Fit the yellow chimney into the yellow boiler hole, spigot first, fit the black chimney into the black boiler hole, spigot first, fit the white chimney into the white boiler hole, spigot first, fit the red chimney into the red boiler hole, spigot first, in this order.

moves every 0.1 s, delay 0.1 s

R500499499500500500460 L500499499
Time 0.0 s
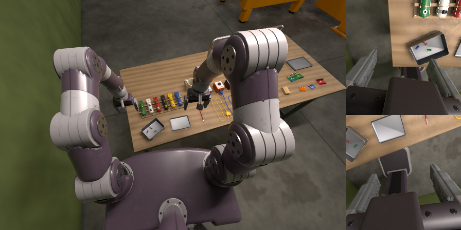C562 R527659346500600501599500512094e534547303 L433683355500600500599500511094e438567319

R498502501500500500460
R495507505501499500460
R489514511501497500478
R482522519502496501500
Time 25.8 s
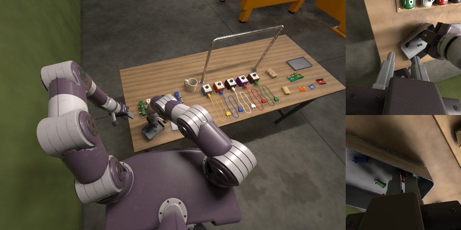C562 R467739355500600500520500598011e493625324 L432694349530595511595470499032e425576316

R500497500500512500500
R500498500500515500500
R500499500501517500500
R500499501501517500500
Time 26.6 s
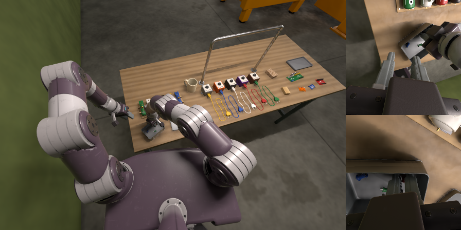C562 R466738356500600500560500580011e493625324 L432694349530595511595470499032e425576316

R500501500500509500500
R501503499500505500500
hold
hold
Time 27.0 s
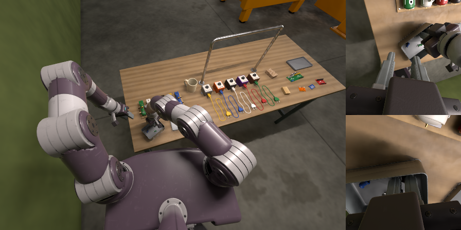C562 R466739356500600500572500570011e493626324 L432694349530595511595470499032e425576316

hold
R501499499500500500512
hold
hold
hold
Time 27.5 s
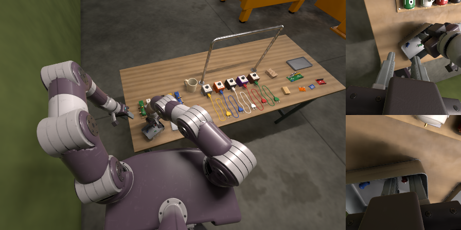C562 R466739356500600500572500569023e493626324 L432694349530595511595470499032e425576316

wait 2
R503499497500501500500
R506499495
R507499494500501500500
R507499493
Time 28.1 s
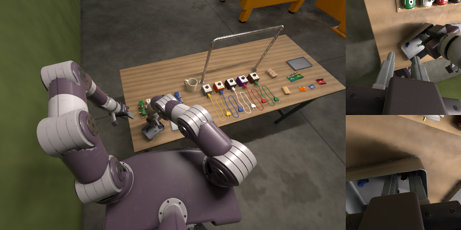C562 R467739355500600500573500569023e493625324 L432694349530595511595470499032e425576316

R505499494
R503499497
R502499498
hold
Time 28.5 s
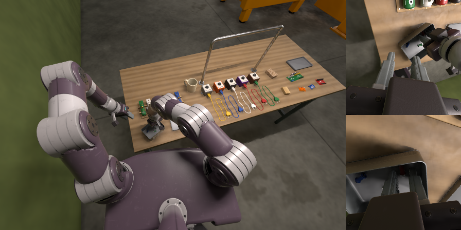C562 R469739353500600500573500568023e493623324 L432694349530595511595470499032e425576316

hold
R501499499500500500477
hold
hold
hold
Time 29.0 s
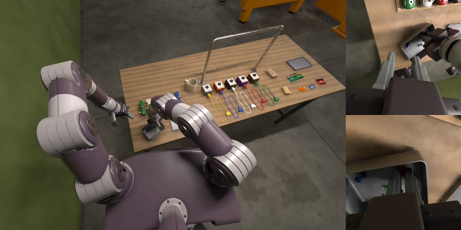C562 R469739353500600500573500568011e493623324 L432694349530595511595470499032e425576316

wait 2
R501494499
R501488499
R501478499
R501469499500499501500
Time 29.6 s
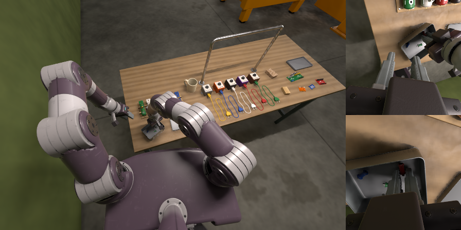C562 R469735353500600500573500568011e493621324 L432694349530595511595470499032e425576316

R500470498500496503500
R498475496499492505500
R497482495498489507500
R497487494498486509500
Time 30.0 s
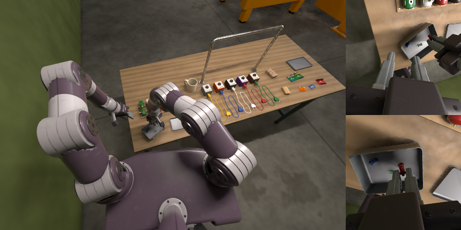C562 R468723352494600500567504574011e494608324 L432694349530595511595470499032e425576316

R496489494498486510500
R496489494499486511500
R496489493499485511500
R496490493499485511500
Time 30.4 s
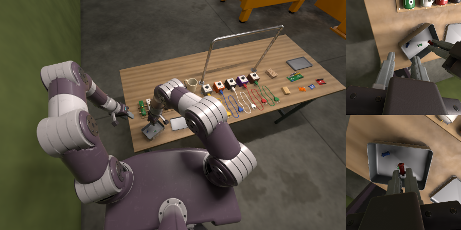C562 R466719350480598495548514587011e498603324 L432694349530595511595470499032e425576316

R496490494500486511500
R496490494501486511500
R496491493502486511500
R496491493502486512500 L502499498501500500500
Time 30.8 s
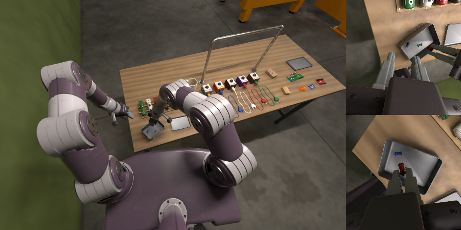C562 R463715347466594490525519595011e503602322 L432694349530595511595470499032e425576316

R497492493502486512500 L506500496502501497500
R497492494503487512500 L511502493504502494500
R496493494503487512500 L517503490507503491500
R496493493504487512500 L521503488509504488500
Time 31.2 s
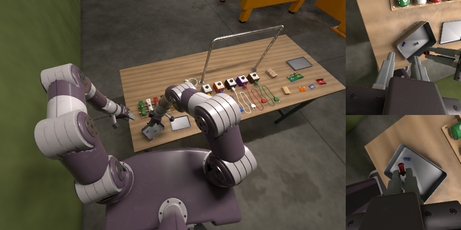C562 R461711345453587485501517598011e508603321 L436695347536592515593464496032e424577314

R497493493505488512500 L522504486510504487500
R497493494505488512500 L522504486511504486500
R497494493504488513500 L522503487511504486500
R497494493504489513500 L522503487510504487500
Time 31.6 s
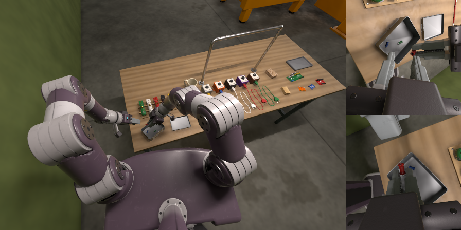C562 R459709342441578481479508597011e512606319 L445697341555580525584448483032e422583310

R497495495504491510500 L518502489508503489500
R499496496503494507500 L513501491506502492500
R500497497501497504500
L503499498501501499500
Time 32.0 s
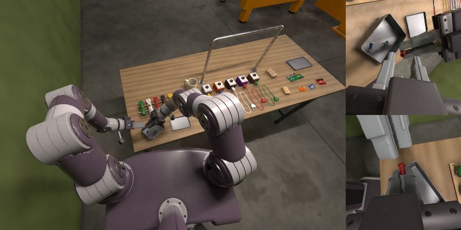C562 R458707340434571477467500594011e515609319 L451698337566568530575439474032e419591307

hold
L501499499
L501500499
L504503502500500499500
L507507504
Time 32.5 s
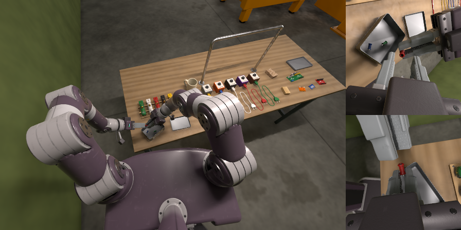C562 R458707340433571476467500594011e515609319 L452698337567568530574439473032e419591307

L509509504
L509509504
L507505502
L503502500
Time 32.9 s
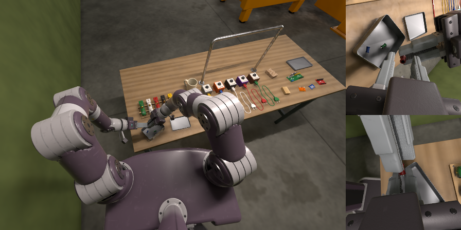C562 R458707340433571476467500594011e515609319 L455702339568567530574438473032e421596310

L501500499
hold
hold
L501499499501500499468
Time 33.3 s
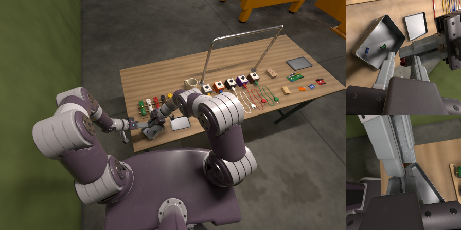C562 R458707340433571476467500594011e515609319 L456703340568567530574438473032e422596310

hold
L501499499500500500500
hold
hold
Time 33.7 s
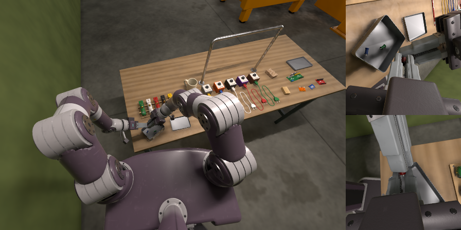C562 R458707340433571476467500594011e515609319 L456703339568567530573438473009e421597310

hold
R501499499501500500517
hold
hold
hold
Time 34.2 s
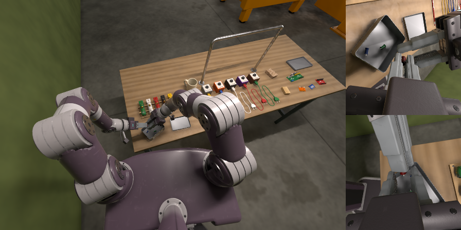C562 R458707340433571477467500594028e515609319 L456703340568567530573438473009e421597310

R502497500 L499498500500500501500
R506494501 L496495501499500502500
R512489503 L499497509498500506500
R520483505500500498500 L507504522496500511500
R531480507501500495500 L514508531495500515500
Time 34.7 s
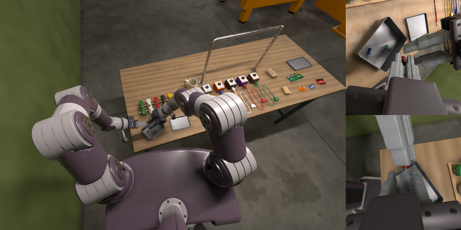C562 R461705341433571477467499594028e517607319 L455702342565570529576440474009e423594310

R540481508503499491500 L516509535494500517500
R542484508504499489500 L515509537494500518500
R537487506504500489500 L514510536495500518500
R529490504503500491500 L513509536495500518500
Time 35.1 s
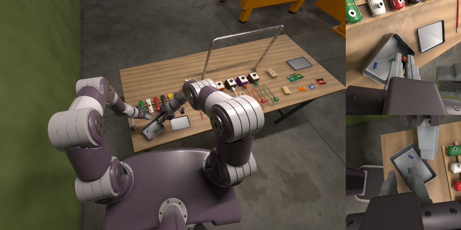C562 R476697344442579480467499594028e523595318 L461707357546586521588458478009e437592319

R519493503501499493500 L513509536494499518500
R511496502 L513509536494499517500
R505498500500500498500 L514508535495500516500
L512509531496500515500
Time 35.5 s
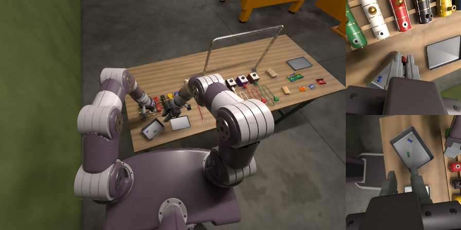C562 R486694346450585483467500594028e526589317 L467711373522597513596480481009e452595332

L509513526497500514500
R499499498 L506516520498500511500
L502517510
L499515502500500502500
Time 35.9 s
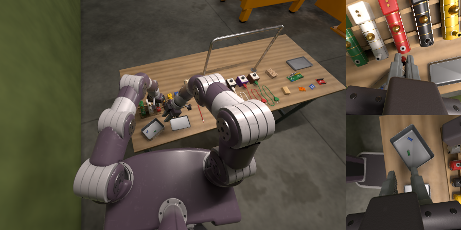C562 R486694346451585483467500594028e526588316 L471717385503600506598498482010e461609334

L498510499
L499505498
L499502498
hold
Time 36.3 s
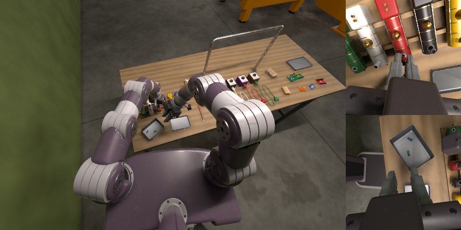C562 R486694346451585483467500594028e526588316 L472722385501600506598500482010e462615334

hold
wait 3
R499499499 L499499498
hold
hold
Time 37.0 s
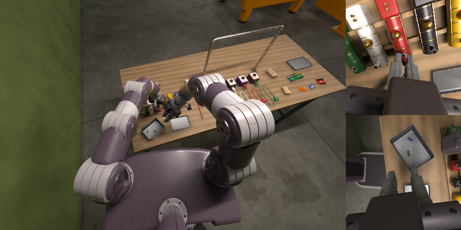C562 R485694346451585483467500594028e526588317 L471722385501600506598500482010e462615334

L500501499
L501503500
L501503500
L501502499
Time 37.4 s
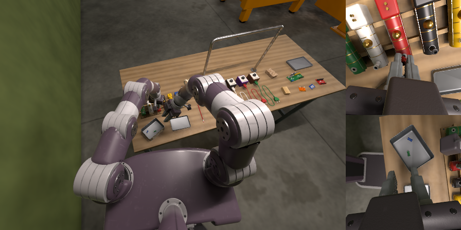C562 R485694346451585483467500594028e526588317 L471723386501600506598500482010e462616334

L500502499
L500502499
L500503499
L500503499
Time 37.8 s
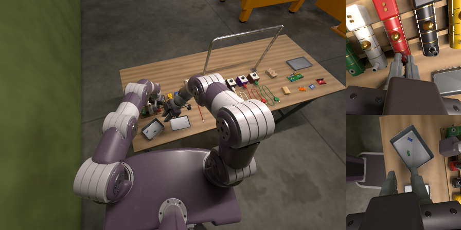C562 R485694346451585483467500594028e526588317 L471725386501600506598500482010e462618334

L500501499501500500500
hold
hold
L500500498500500500518
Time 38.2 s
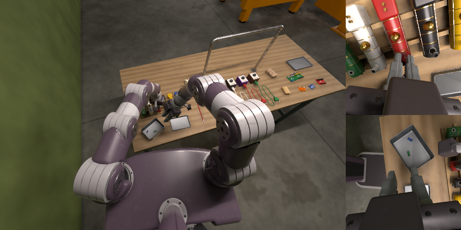C562 R485694346451585483467500594028e526589317 L472725386501600507598500482010e462618334

hold
hold
hold
L499499499
hold
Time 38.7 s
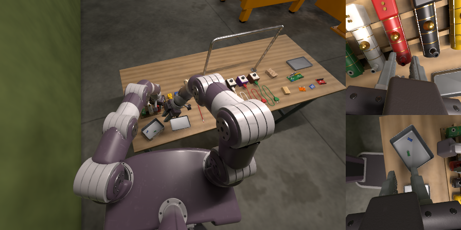C562 R485694346451585483467500594028e526588316 L472726385501600507598500482028e462618334

L500499499
hold
hold
L500494499
L500488499
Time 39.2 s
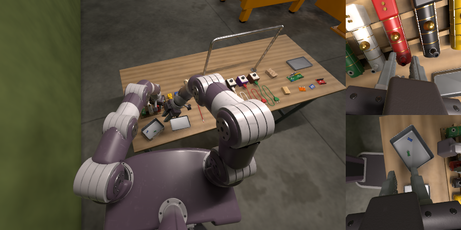C562 R485694346451585483467500594028e526588317 L472726385501600507598500482028e462618334

L499478497
L499469493
L498462487
L497461481499500500500
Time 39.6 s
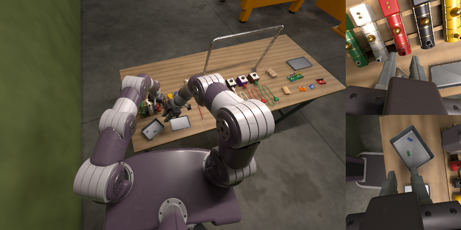C562 R485694346451585483467500594028e526588316 L471715384501600508598500482028e462608334

L496464480
L496469481
L497478486
L499487492
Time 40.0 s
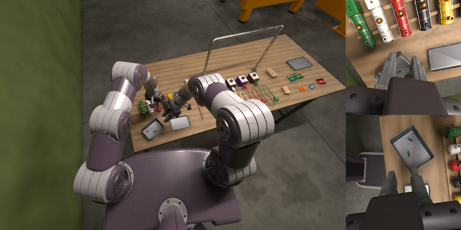C562 R485693346451585483467500594028e526589317 L470700376501600508598500482028e461589331

L499494496
hold
L500499498
hold
hold
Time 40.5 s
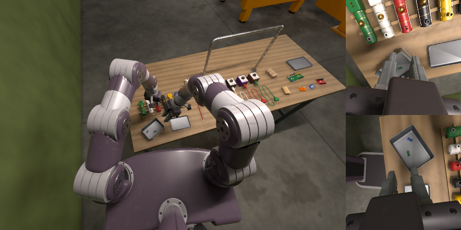C562 R485694346451585483467500594028e526589317 L469698375501600507598500482028e461585330

hold
hold
hold
hold
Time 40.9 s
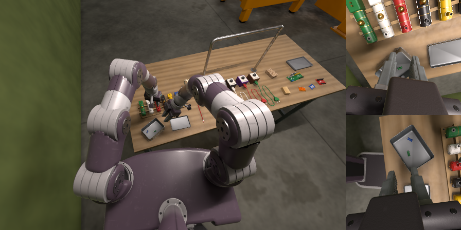C562 R485694346451585483467500594028e526588317 L469698375501600507598500482028e461585330

hold
hold
hold
hold
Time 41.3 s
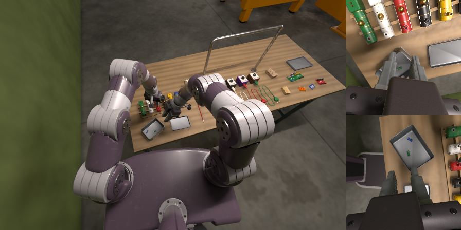C562 R485694346451585483467500594028e526589317 L469698375501600507598500482028e461585330

done
